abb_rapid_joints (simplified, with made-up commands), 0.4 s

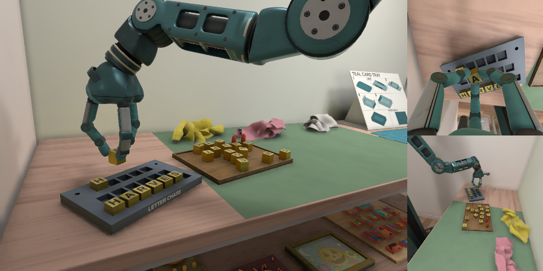R joints -17 23 75 22 -63 146, 542 182 85, 1 1 -100, -67 -74 -1, 21, tips 0 -19 152, 14 8 152, -17 10 152. Torso joints 777. Camera 109 419 248, 64 -72 -26, -73 -68 6
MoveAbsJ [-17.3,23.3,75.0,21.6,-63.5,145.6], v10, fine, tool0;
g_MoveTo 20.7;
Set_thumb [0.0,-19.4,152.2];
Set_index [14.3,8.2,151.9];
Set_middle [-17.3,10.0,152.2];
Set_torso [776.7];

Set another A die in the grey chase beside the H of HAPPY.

MoveAbsJ [-19.6,24.1,69.7,17.3,-57.4,152.6], v60, fine, tool0;
g_MoveTo 5.9;
Set_thumb [-1.0,-10.5,148.3];
Set_index [7.1,6.7,149.0];
Set_middle [-6.3,-1.0,146.2];
